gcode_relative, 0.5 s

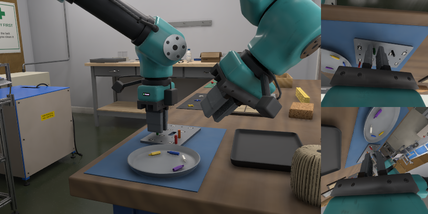R 704 -113 104, -12 67 -73, -79 38 48, 14. L 756 63 29, 0 0 -100, 98 18 0, 13. Camera 249 -349 224, 77 60 -22, 62 -79 -2

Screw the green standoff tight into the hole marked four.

T2 G91 G1 X-0.1 Y0.0 Z0.0 A-0.1 B-0.5 C25.3 S10.7
